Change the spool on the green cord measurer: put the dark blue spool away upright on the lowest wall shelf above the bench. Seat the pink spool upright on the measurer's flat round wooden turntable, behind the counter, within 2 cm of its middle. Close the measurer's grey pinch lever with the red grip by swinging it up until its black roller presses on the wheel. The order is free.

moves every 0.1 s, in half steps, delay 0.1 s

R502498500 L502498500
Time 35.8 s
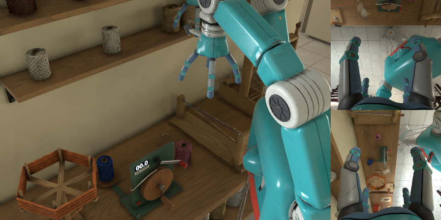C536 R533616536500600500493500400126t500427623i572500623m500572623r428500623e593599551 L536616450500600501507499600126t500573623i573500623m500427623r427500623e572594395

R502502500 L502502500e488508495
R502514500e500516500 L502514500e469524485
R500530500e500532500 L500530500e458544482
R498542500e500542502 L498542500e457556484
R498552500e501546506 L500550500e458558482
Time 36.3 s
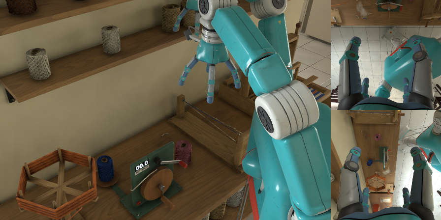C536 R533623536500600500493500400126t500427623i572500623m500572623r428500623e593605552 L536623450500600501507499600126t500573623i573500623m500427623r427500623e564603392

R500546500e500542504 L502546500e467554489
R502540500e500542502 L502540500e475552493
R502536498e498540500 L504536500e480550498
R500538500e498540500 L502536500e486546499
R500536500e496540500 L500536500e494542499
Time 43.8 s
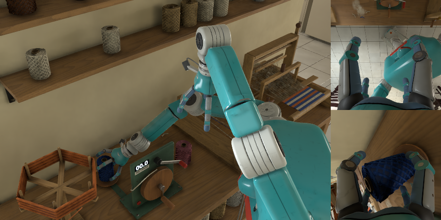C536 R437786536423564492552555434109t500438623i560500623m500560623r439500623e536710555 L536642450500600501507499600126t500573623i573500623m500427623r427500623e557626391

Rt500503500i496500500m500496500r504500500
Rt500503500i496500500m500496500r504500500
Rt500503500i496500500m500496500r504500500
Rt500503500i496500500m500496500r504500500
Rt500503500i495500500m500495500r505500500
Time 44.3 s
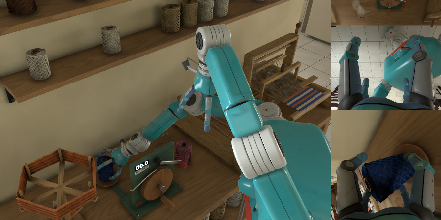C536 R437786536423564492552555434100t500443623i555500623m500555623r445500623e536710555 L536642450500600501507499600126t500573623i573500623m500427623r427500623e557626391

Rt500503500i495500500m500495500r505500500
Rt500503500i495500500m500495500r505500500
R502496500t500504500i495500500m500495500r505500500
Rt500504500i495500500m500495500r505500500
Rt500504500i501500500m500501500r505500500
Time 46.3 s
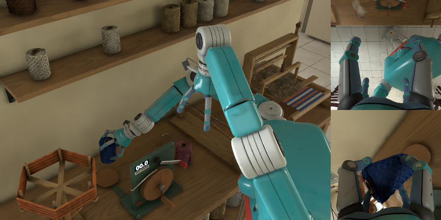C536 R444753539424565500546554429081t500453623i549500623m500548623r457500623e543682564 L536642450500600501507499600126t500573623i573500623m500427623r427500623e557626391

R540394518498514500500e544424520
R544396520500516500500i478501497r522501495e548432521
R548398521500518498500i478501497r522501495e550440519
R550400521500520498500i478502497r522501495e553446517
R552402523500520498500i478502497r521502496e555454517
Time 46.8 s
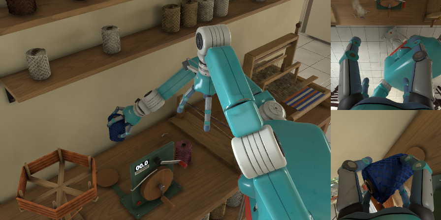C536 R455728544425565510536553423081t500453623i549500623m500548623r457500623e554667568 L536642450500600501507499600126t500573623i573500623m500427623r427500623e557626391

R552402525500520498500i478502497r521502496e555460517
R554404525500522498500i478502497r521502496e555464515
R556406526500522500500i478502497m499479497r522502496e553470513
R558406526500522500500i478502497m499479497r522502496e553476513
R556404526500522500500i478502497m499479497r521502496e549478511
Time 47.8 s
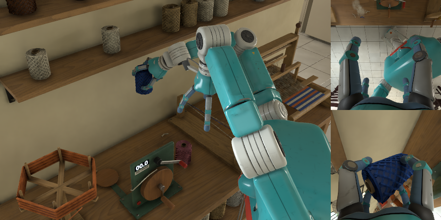C536 R485677559435567537504552414081t500453623i549500623m500547623r457500623e581651575 L536642450500600501507499600126t500573623i573500623m500427623r427500623e557626391

R534394523498516498500i478503497m499479497r521503496e510476485
R528390525496514496500i478503497m499479497r522503496e502470478
R519392530496514496500i478503497m499479497r521503496e495468471
R510394537498514496500i478504497m499479497r521503496e487466467
R497414554502512498500i478504497m499479497r522504496e481474468
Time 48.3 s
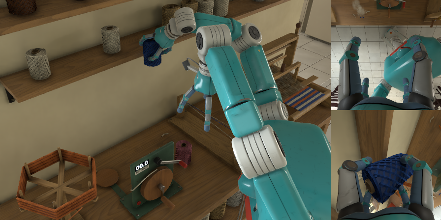C536 R493646568444570544492549413081t500453623i549500623m500547623r457500623e582642568 L536642450500600501507499600126t500573623i573500623m500427623r427500623e557626391

R479446572506510503500i478504497m499479497r522504496
R466476579508508503500i478504497m499479497r521504496
R459494572506504503500i478504497m499479497r521504496
R458502556504502502500i478504497m499479497r522504496
R464504543504502502500t500511500i478504497m499479496r522504495
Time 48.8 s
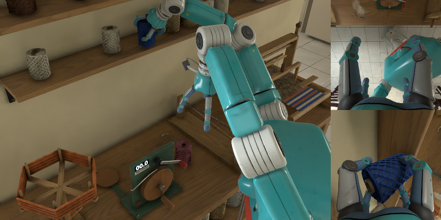C536 R484641587447568550487552416081t500453623i549500623m500547623r457500623e574642564 L536642450500600501507499600126t500573623i573500623m500427623r427500623e557626391

R471504533i478504497m499478496r522504495
R480504524i478504497m499478497r521504496
R488502515500500502500i478504497m499479497r521504496
R495498506i478504497m499478496r521504495
Ri478504497m499478496r521504495
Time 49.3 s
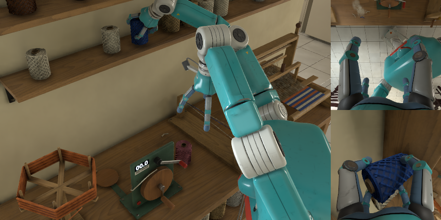C536 R478642593446567551486553416081t500453623i549500623m500547623r457500623e569643562 L536642450500600501507499600126t500573623i573500623m500427623r427500623e557626391

Ri478504497m498478496r521504495
Ri478504496m498478496r521504495
Ri478504497m498478497r521504496
Ri478504497m498478496r521504495
R504500498i479505497m498478496r521504495
R504506498i479505497m498478496r521504495
R502508500i479505497m498478496r521504496
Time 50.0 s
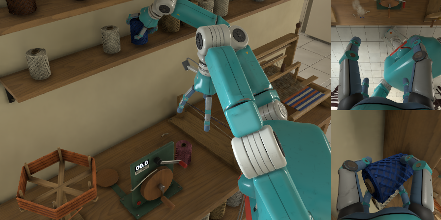C536 R478643593446567551486553416081t500453623i549500623m500547623r457500623e570644563 L536642450500600501507499600126t500573623i573500623m500427623r427500623e557626391

R502508500t500511500i479505497m498478496r521504496
R504508498i479505497m498478496r521505496
R502496498i479505497m498478496r521505495
Ri479505497m498478496r522504495
R500496500i479505497m498478496r521505495
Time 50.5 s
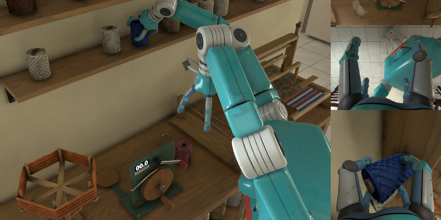C536 R478644593446567551486553416081t500453623i549500623m500547623r457500623e570644564 L536642450500600501507499600126t500573623i573500623m500427623r427500623e557626391

Rt500511499i479505497m498478496r521505495
Ri479505497m498478496r521505496
Ri479505497m498478496r521505496
Rt500509500i482503498m498481497r518503497
Rt500504500i492502499m499492499r508502499
Rt500499500i501500500m500501500r499500500
Rt500498500i502500500m500502500r498500500
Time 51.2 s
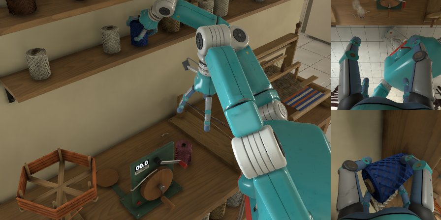C536 R478644593446567551486553416082t500452623i549500623m500548623r457500623e570644564 L536642450500600501507499600126t500573623i573500623m500427623r427500623e557626391

Rt500497500i503500500m500503500r497500500
Rt500497500i504500500m500503500r497500500
Rt500490500i510500500m500510500r485500500
Rt500482500i517500500m500517500r479500500
Rt500480500i518500500m500520500r477500500
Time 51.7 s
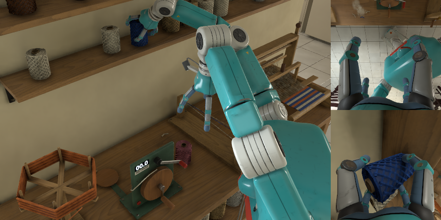C536 R478644593446567551486553416099t500444623i557500623m500556623r447500624e570644564 L536642450500600501507499600126t500573623i573500623m500427623r427500623e557626391

R502498500t500487500
Rt500494500
hold
R504498500t500501500
R511488493t500501500
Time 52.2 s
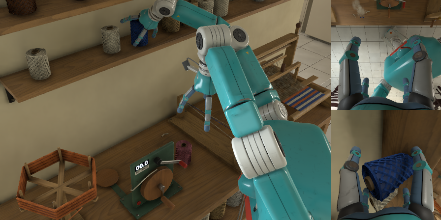C536 R478644593446567551486553416126t500426623i573500623m500573623r427500623e570644564 L536642450500600501507499600126t500573623i573500623m500427623r427500623e557626391

R520476482
R533470467
R546468458
R559484449500498496500
R568510444499498494500
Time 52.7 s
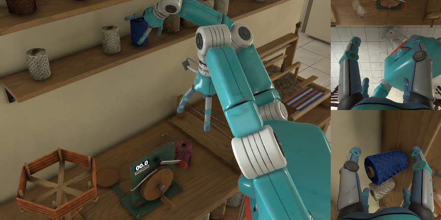C536 R486638585446567551486553416126t500427623i573500623m500573623r427500623e577641565 L536642450500600501507499600126t500573623i573500623m500427623r427500623e557626391

R565542450497496492500
R556570463493494487500
R547588472491494485500
R542594478489494487500e535534536
R540594480489494487500
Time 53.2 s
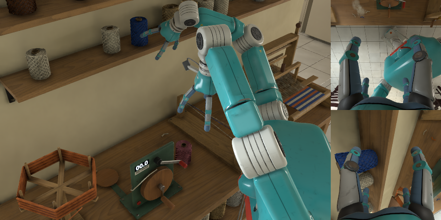C536 R501653575450573547494551414126t500427623i573500623m500573623r427500623e587647574 L536642450500600501507499600126t500573623i573500623m500427623r427500623e557626391

R540596482489494487500
R536598485491494487500
R533598489491494489500
R531598489493494491500
R529600491493494493500
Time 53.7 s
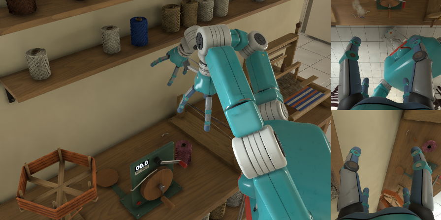C536 R510680570456582538504544410126t500427623i573500623m500573623r427500623e595658583 L536642450500600501507499600126t500573623i573500623m500427623r427500623e557626391

R529600493494494495500
R527600493494496495500
R525600492494496495500
R525600494494494495500
R523600494496494498500
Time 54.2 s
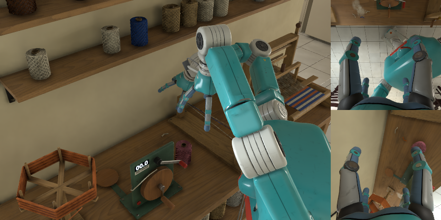C536 R518712568459586531511538408126t500427623i573500623m500573623r427500623e603671588 L536642450500600501507499600126t500573623i573500623m500427623r427500623e557626391

R523602494496496498500
R523600494496496498500
R522598496496496500500
R520590498496496500500
R516580498
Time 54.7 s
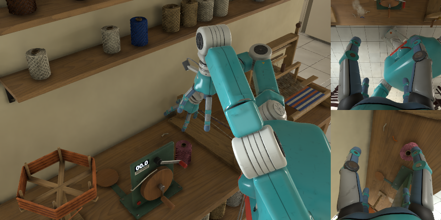C536 R523740567459587526516535408126t500427623i573500623m500573623r427500623e605676590 L536642450500600501507499600126t500573623i573500623m500427623r427500623e557626391

R514570497498498500500
R512558497498498500500
R510546499
R508536499500498500500
R504520500
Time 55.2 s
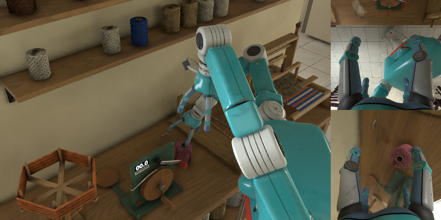C536 R526757566459588524517534408126t500427623i573500623m500573623r427500623e600676590 L536642450500600501507499600126t500573623i573500623m500427623r427500623e557626391

R502506500
hold
hold
R502516500t500503500i497500500m500497500r503500500
R502538502t500505500i495500500m500495500r505500500e476510502
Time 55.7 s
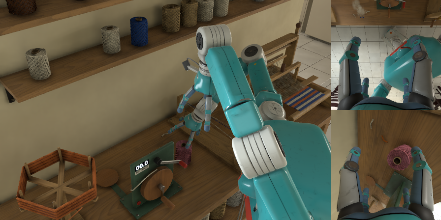C536 R527760566458588524518534408126t500427623i573500623m500573623r427500623e599676590 L536642450500600501507499600126t500573623i573500623m500427623r427500623e557626391

R502558502t500505500e464520502
R504568502t500501500i499500500m500499500r501500500e458524502
R502568502498500500500t500505501i493500502m500493502r507500502e460530502
R502562502t500501500i499500500m500498500r501500500
R504552502t500504502i492500502m500492502r508500502
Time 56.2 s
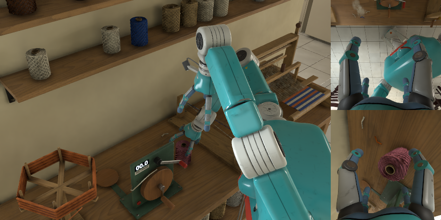C536 R527775567459588524518534408122t500433624i567500624m500568624r433500624e590681590 L536642450500600501507499600126t500573623i573500623m500427623r427500623e557626391

R504544502t500499500i502500499m500502499r498500499
R502532500t500503501i495500501m500496501r505500501e484526500
R502522500t500498499i504500499m500504499r496500499e492522501
R502510502500500498500i503500499m500503499r497500499e498510502
R500502500
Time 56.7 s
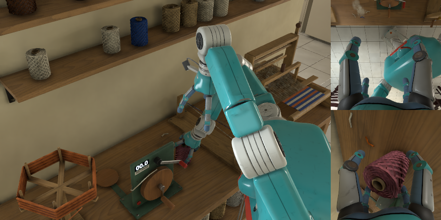C536 R527787567459588524518533407116t500435624i564500624m500564625r436500625e585688591 L536642450500600501507499600126t500573623i573500623m500427623r427500623e557626391

Rt500499499r498500499
hold
Rt500505500i497500500m500497500r503500500
Rt500506500i496500500r504500500
Rm500496500r504500500
Ri497500500m500497500r504500500
Rt500501500i497500500m500497500r504500500
Rt500501500i497500500m500497500r504500500
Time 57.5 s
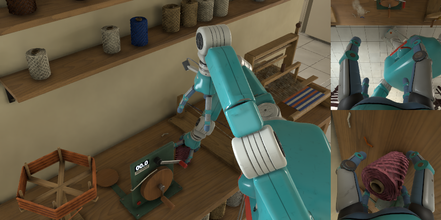C536 R527788567459588524518533407108t500440623i561500624m500561624r440500624e584688591 L536642450500600501507499600126t500573623i573500623m500427623r427500623e557626391

Rt500502500i497500500m500497500r504500500
Rt500503500i497500500m500497500r504500500
Rt500503500i496500500m500497500r504500500
Rt500503500m500497500r504500500
Rt500503500i496500500m500497500r504500500
Ri496500500m500497500r504500500
Rt500503500m500497500r504500500
Rt500503500i496500500m500497500r504500500
Rt500503500i496500500m500496500r504500500
Rt500503500i496500500r504500500
Rt500503500i496500500m500496500r504500500
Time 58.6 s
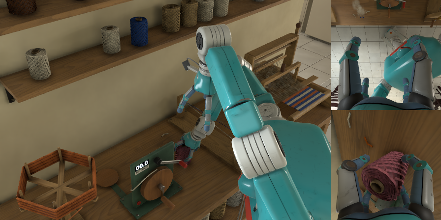C536 R527788567459588524518533407090t500448623i551500624m500552624r452500623e584688591 L536642450500600501507499600126t500573623i573500623m500427623r427500623e557626391

Rt500503500i496500500m500496500r504500500
Rt500503500i496500500m500496500r505500500
Rt500503500i496500500m500496500
Rt500503500i500500499m500496500r499500500
Rt500501500i495500500m500496500r505500500
Rt500507500i486500499m500487499r514500498
Rt500513499i478500497m500479497r523500496
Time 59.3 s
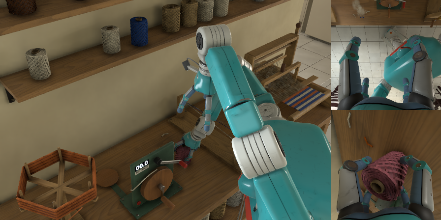C536 R527788567459588524518533407083t500452623i547500623m500548624r454500624e584688591 L536642450500600501507499600126t500573623i573500623m500427623r427500623e557626391

R500494500t500514498i478500496m500478496r523500495
R496480500t500512498i478500496
R488464499t500510499
R470456495500498500500
R448456493500494500500
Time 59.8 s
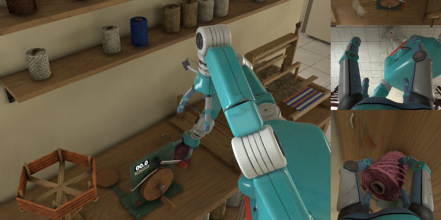C536 R525783567460588524519533407078t500456623i546500623m500547623r456500623e585686590 L536642450500600501507499600126t500573623i573500623m500427623r427500623e557626391

R425470491498492498500
R409486489498492496500e432500479
R401496488498492496500
R399500486498492498500
R399502482498492498500
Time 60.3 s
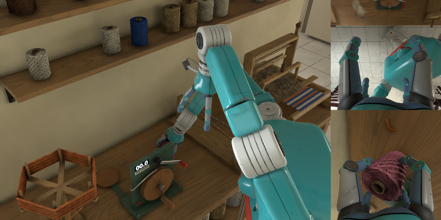C536 R505778565461590520525531408078t500455623i546500623m500546623r456500623e573686586 L536642450500600501507499600126t500573623i573500623m500427623r427500623e557626391

R399500480500492496500e424512458
R402494476500492496500e424512452
R402492474500494496500e429516449
R402490470500494498500i478501496r522501495e429520443
R405488467500494498500i478501496r522501495
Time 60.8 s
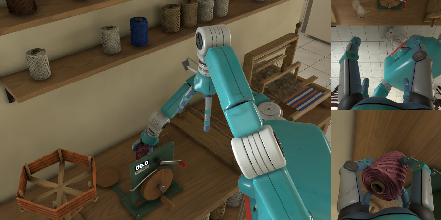C536 R477779559464592516533529410078t500455623i546500623m500546623r456500623e552690575 L536642450500600501507499600126t500573623i573500623m500427623r427500623e557626391

R405484463502494498500i478501496r522501495
R408484459502492500500i478502496r522502495
R418484456502488504500i478502496r522502495
R428484455501488508500i478502496r522502495
R438488458501488510500i478502496r522502496
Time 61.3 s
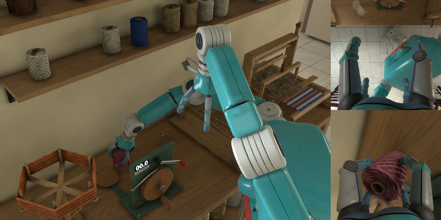C536 R450776546463592513542529414078t500455623i546500623m500546623r456500623e534700553 L536642450500600501507499600126t500573623i573500623m500427623r427500623e558626391

R450498459501488510500i478502496r522502496
R463510466501490508500i478502496r522502495
R476520476500494504500i478502496r522502495
R487524485500498502500i478502496r522502495
R495518491i478502496r522502496
